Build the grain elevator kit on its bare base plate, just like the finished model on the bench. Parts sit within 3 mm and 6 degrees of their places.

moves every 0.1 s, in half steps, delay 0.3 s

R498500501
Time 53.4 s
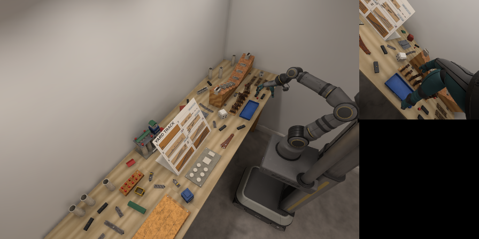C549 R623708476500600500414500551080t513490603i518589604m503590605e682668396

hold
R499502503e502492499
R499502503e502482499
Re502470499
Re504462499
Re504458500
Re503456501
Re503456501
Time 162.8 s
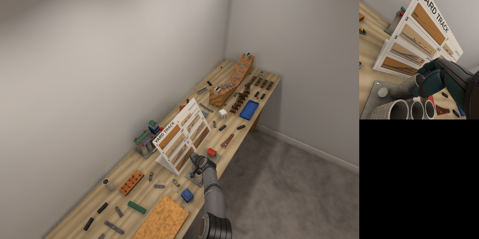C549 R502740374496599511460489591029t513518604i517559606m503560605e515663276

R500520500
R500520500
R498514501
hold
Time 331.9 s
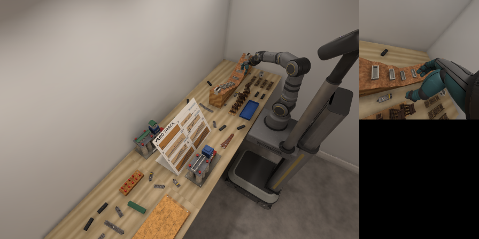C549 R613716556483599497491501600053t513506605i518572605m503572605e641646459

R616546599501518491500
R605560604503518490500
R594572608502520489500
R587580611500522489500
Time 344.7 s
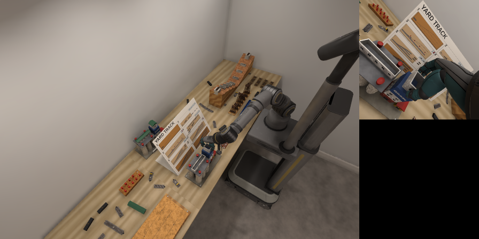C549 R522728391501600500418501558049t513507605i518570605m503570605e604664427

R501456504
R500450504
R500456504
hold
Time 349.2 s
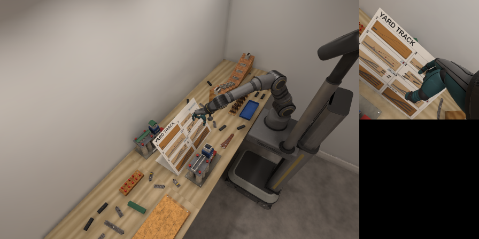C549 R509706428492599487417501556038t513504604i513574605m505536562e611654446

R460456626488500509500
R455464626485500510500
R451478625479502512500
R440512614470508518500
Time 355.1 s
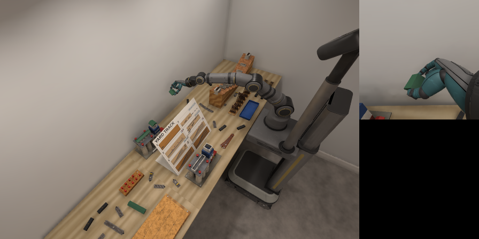C549 R474697485433566465447490584025t512513605i512564605m505538553e597666456

R582498390494516507500e581470386
R581502391494512507500
R572518392496496500500
R562536393495480493500
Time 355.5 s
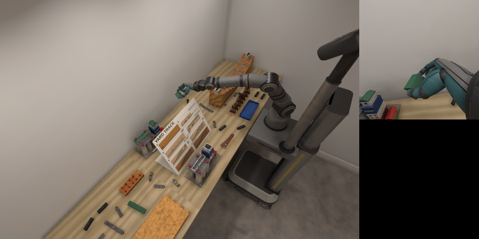C549 R487694466427562470456491589025t512513605i512564605m505538553e611656436

R551558397497462486500
R541570404497454482500
R532562420500456483500
R524542440500464487500
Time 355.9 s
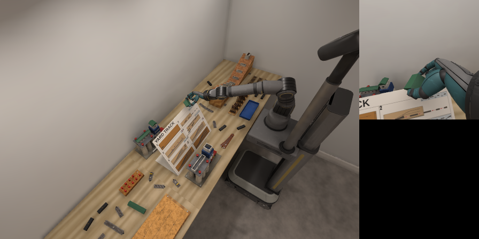C549 R499698447428561466453494588025t512513605i512564605m505538553e622653429

R514522465500478494500
R507508485
hold
hold
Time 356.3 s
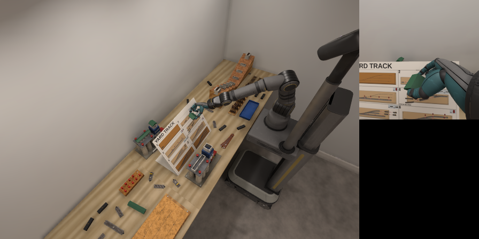C549 R505708433444567450433500574025t512513605i512564605m505538553e623650439

hold
B499500500
B490500500
B475500500
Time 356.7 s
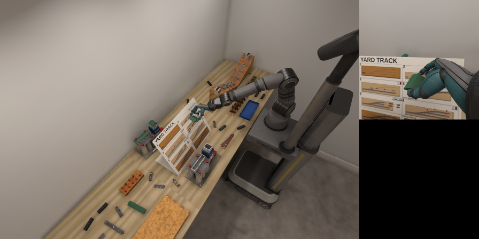C549 R505709432446567449431500573025t512513605i512564605m505538553e623650439

R506496498 B459500500
B450500499
B449500499
B457500500
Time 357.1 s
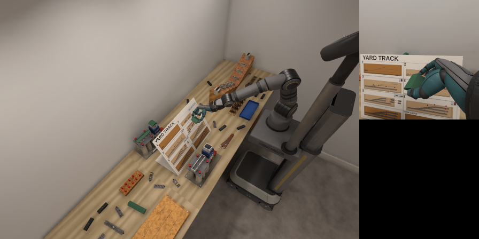C549 R512709427446567449431500573025t512513605i512564605m505538553e630650434

B471500500
hold
hold
hold
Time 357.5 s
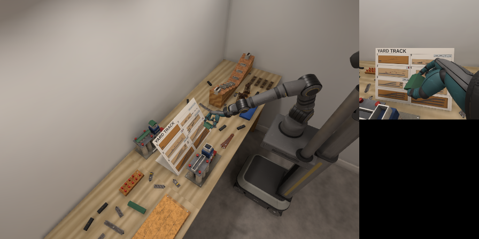C549 R528708416446567449431500573025t512513605i512564605m505538553e644650423

hold
hold
hold
hold
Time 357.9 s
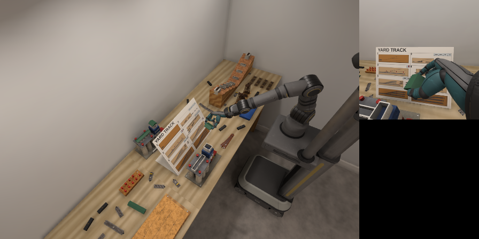C549 R527709416446567449431500573025t512513605i512564605m505538553e644650423

R498502488500496500500
R494504468500492500500
R490510433500486500500
R484518408499482503500
R483526391499478503500
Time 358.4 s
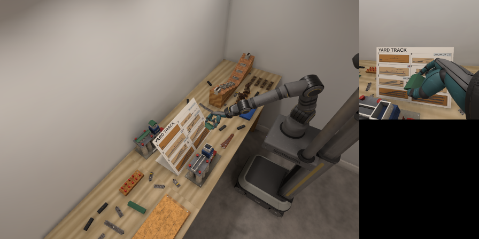C549 R527709415447567448431500572025t512513605i512564605m505538553e644650423

R483534393499478503500
R489538425498482501500
R494538462
R499526492
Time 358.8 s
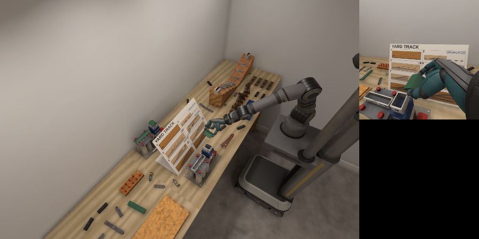C549 R524712399452566443423499564025t512513605i512564605m505538553e639653419

hold
R501502502
R501500502
hold
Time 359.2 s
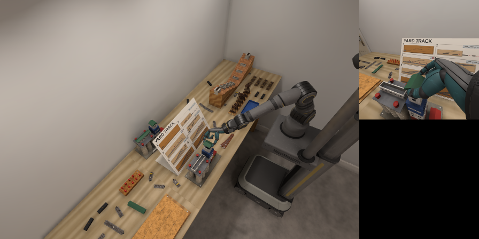C549 R523718391455566439419500559025t512513605i512564605m505538553e636655418

hold
R501508504
R501516504500502500500
R501522504
R501520502
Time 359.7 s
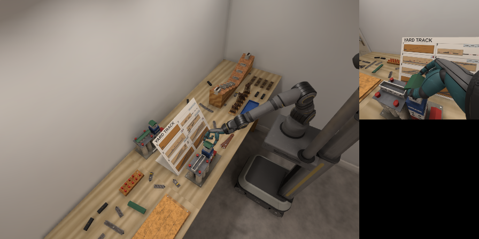C549 R523719391455566439419500559025t512513605i512564605m505538553e636655418

R501518504
R501516504
hold
hold
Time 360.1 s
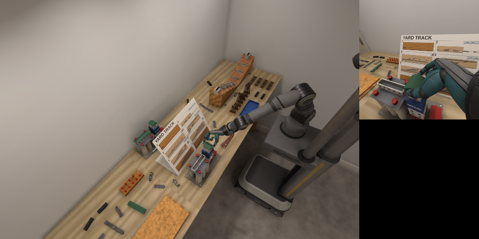C549 R523722391455566440420500560025t512513605i512564605m505538553e634656416

hold
Rt499509499i501491499
Rt500503500i501497500
Rt500499500i500501500
Rt500499500i500501500
Rt500498500i500502500
R499500503t500498500i500502500
Rt500494500i500506500m500500501
Ri500506500m500499505
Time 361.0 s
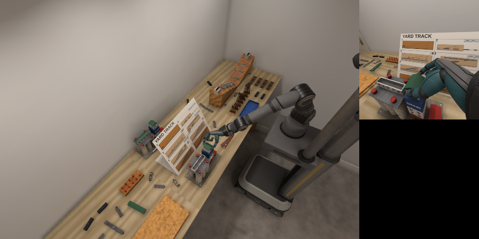C549 R523724391455566440420500560028t513511605i513566606m505538553e634657416

R501498502t500497500m500499506
Rm500499506
R501496502m500500504
R501480504m500500503
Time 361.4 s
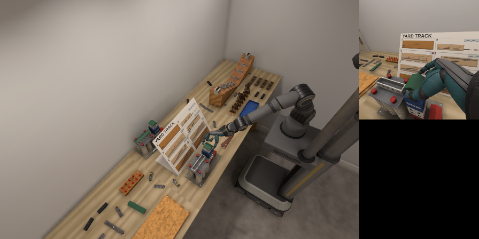C549 R523724391455566440420500560036t513506605i513572606m505537557e634657416

R501464504
R501450504
R501450502
R501466502
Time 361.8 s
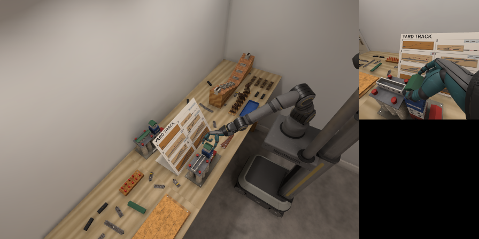C549 R523722391455566440420500560036t513506605i513573606m505536562e635656416

R501482502
hold
hold
hold
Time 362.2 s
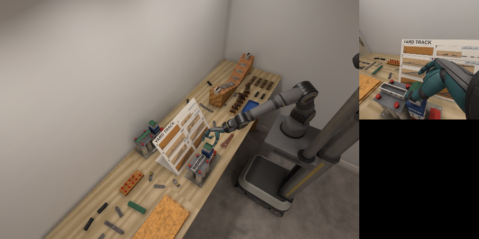C549 R523715391455566440420500560036t513506605i513573606m505536562e637654418

hold
Rt500498500i501503500m500500504
Rt500493500i502508500m499502518
Rt500488500i504510500m498520536
Rt500486499i504510500m498547538
Rt500490498i503509498m499545525
Rm500534508
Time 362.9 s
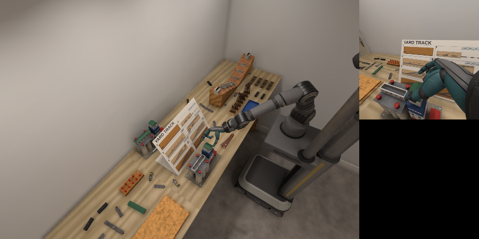C549 R523715391455566440420500560042t513502605i514578606m505536573e637654418

Ri501504499m500517500
hold
Rt500506501i500495501m500498499
R501488502t500512501i500487501m500490499
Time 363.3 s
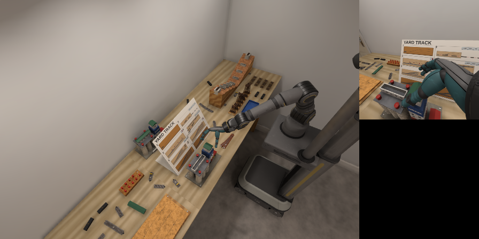C549 R523715391455566440420500560080t513490603i517588604m503584606e637654418

R501476502t500516501i500487501m500488500
R501466502t500513500i500488500m500487500
R501466504t500512500i500488500m500488500
R501474504t500506500i500495500m500490500
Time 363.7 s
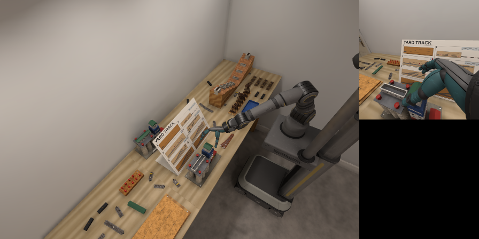C549 R523714391455566440420500560070t513498604i518580605m503582605e638654418

Rt500505500i500495500m500495500
Rt500503500i500499500m500501500
Rt500507500i500496500m500501500
Rt500499500i500499500m500499500
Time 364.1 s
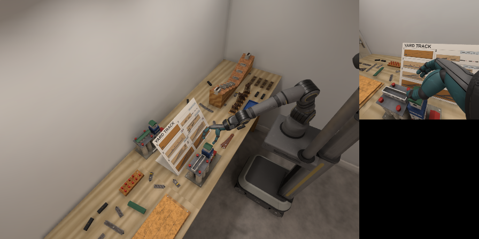C549 R523709391455566440420500560045t513510605i518569605m503568605e639653419

Rt500503500i500497500m500496500
Rt500498500i501500500m500497500 B500502500
Ri501500500m500499500 B500507500
Ri500501500 B500513500
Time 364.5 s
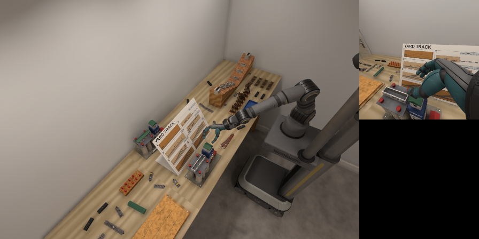C549 R523709391455566440420500560040t513514605i518566605m503568605e639653419

B500519500
B500525500
B500531500
B500536500
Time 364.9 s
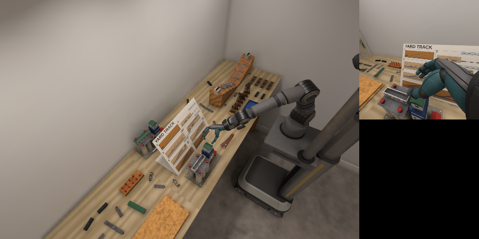C549 R521709389455566440420500560040t513513605i518566605m503566605e636653415

B500540500
B500545500
B500550500
B500555500
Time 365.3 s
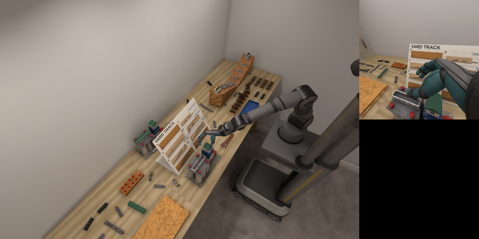C549 R514709378455566440420500560041t513513605i518566605m503566605e628653404

B500559500
B500563501
B500566501
B500569500
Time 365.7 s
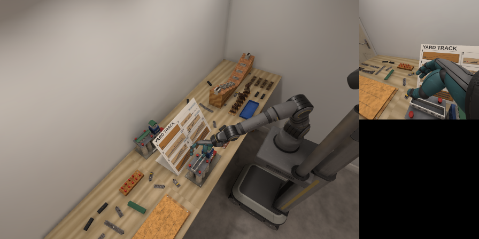C549 R501709361455566440420500560041t513513605i518566605m503566605e615653386

B500571500
B500574500
B500576500
B500577500
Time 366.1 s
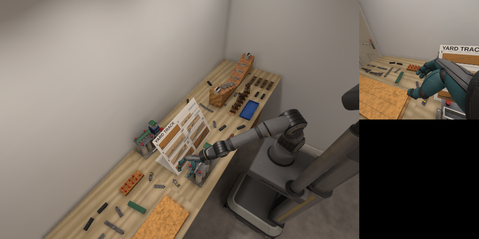C549 R485709339455566440420500560041t513513605i518566605m503566605e598653363

B499578500
B499578500
B500578500
B500578501
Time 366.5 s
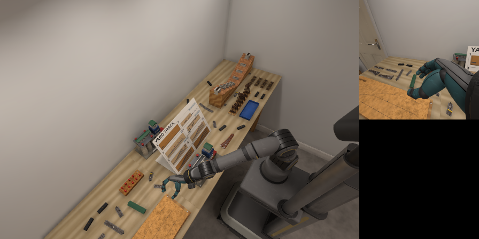C549 R466709313455566440420500560041t513513605i518566605m503566605e579653338

B500578500
B500577500
B500575500
B500572500
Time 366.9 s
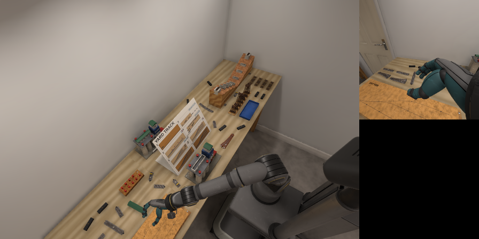C549 R447709287455566440420500560041t513513605i518566605m503566605e560653312

B500570500
B500567500
B500564501
B500560500
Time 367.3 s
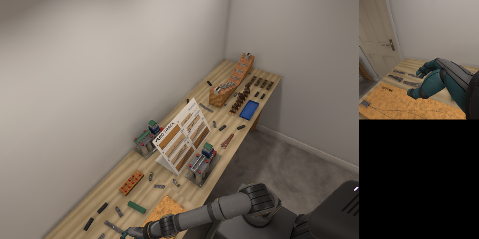C549 R429709263455566440420500560041t513513605i518566605m503566605e542653288

B500557500
B500552500
B500548501
B499543500
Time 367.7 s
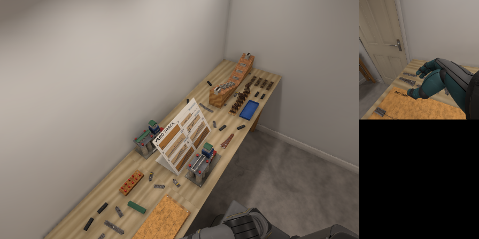C549 R414709241455566440420500560041t513513605i518566605m503566605e528653267

B499538500
B500532500
B500527500
B500521500
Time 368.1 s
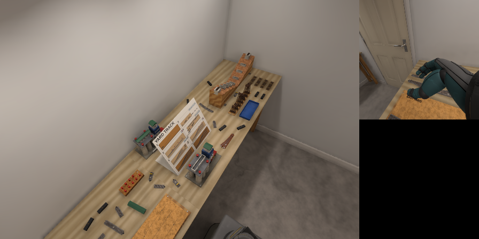C549 R402709226455566440420500560041t513513605i518566605m503566605e517653252

B500515500
B500510500
hold
hold
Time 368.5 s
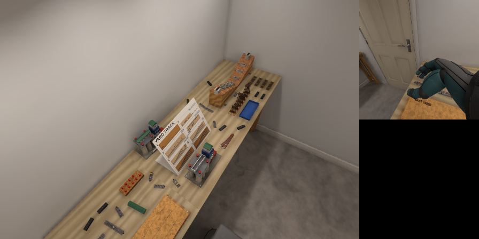C549 R396709217455566440420500560041t513513605i518566605m503566605e511653245

hold
hold
hold
R503506520503506497500
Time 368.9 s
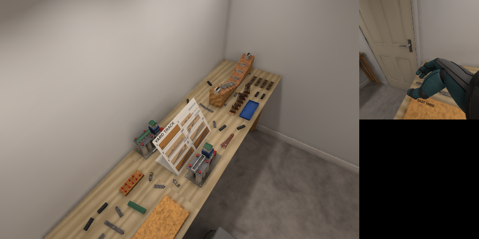C549 R395709216455566440420500560041t513513605i518566605m503566605e511653244

R510514543506516493500
R519530578515530488500
R525540606519542482500
R530548630522550479500
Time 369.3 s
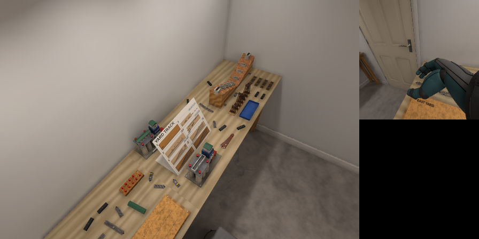C549 R395710217455567441421500561041t513513605i518566605m503566605e511653243

R531550640521554475500
R531552644520554473500
R529554645517556470500
R529556645516556468500
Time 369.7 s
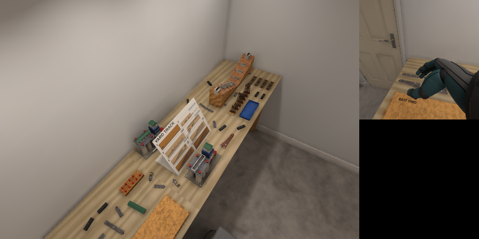C549 R399717236450577460437500578041t513513605i518566605m503566605e514655234

R527556646513556467500
R527556646511556466500
R527556646506556466500
R529558645502554465500
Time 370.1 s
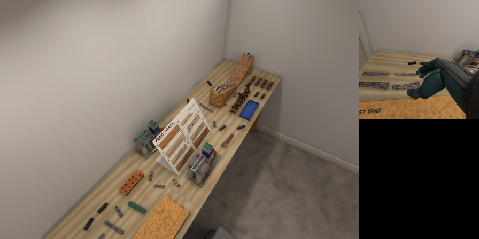C549 R405727261456588484466500594041t513513605i518566605m503566605e507660230

R527558646500554466500
R528558648498554467500
R527558646496554467500
R526558644492552469500
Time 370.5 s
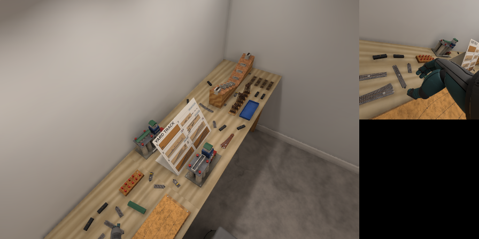C549 R410737287473596499499500600041t513513605i518566605m503566605e493669234

R525558634491548471500
R520558597492536479500
R512554555496520489500
R505536519
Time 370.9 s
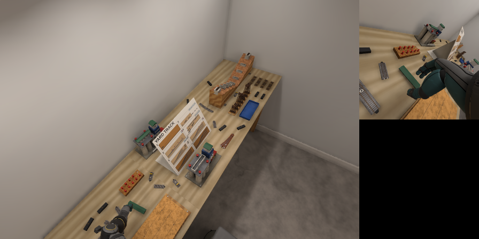C549 R415748312493600502531500595041t513513605i518566605m503566605e478684251

R502516506500502500500
hold
hold
hold
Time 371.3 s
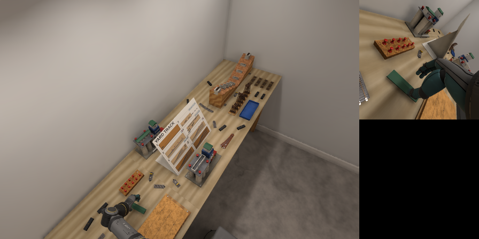C549 R417756321500600500543500590041t513513605i518566605m503566605e475692258

R501512502
R501526502
R501546502
R501556502
R501554502
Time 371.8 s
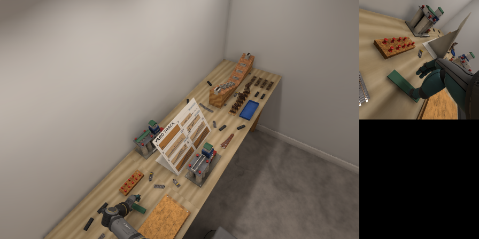C549 R417757321500600500543500590041t513513605i518566605m503566605e474693258

R501542502
R501524502
hold
hold
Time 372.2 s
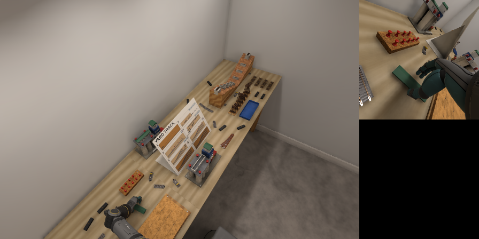C549 R417766322500600500543500590041t513513605i518566605m503566605e473697259

Rt500503500i500497500m500497500
Rt500505500i500495500m500495500
Ri500495500
Rt500505500i500495500m500495500
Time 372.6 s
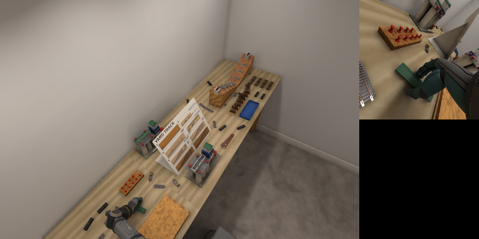C549 R417769322500600500543500590040t513513605i518566605m503566605e473698259

Rt500504500i500495500m500495500
Rt500504500i500495500m500495500
Rt500504500i500494500m500495500
Rt500500499i500496500m500498500
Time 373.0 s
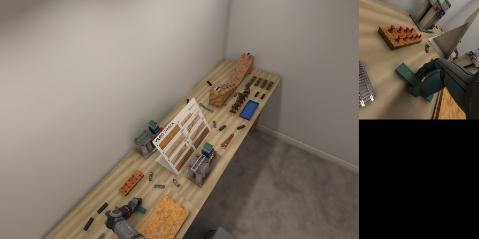C549 R417769322500600500543500590028t513519605i518559605m503559605e473698259

Rt500505499i500498499m500500499
Rt500509498i500497498m500499499
R501498502i500497499
R501482502i500496499m500498500
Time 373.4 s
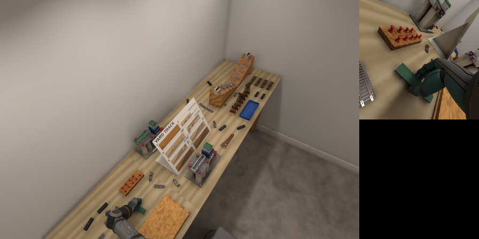C549 R417769322500600500543500590025t513518604i518556606m503557605e473698259

R501466502t501507499
R502452499i500495499m500497499
R502452499
R503466501
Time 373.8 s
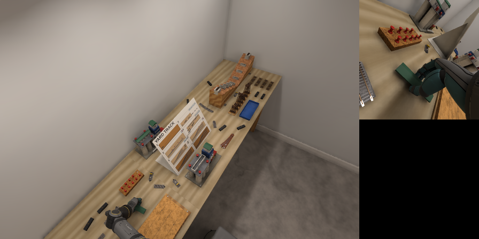C549 R417766322500600500543500590024t513521604i518557605m503558605e473697259

hold
hold
R501498502
hold
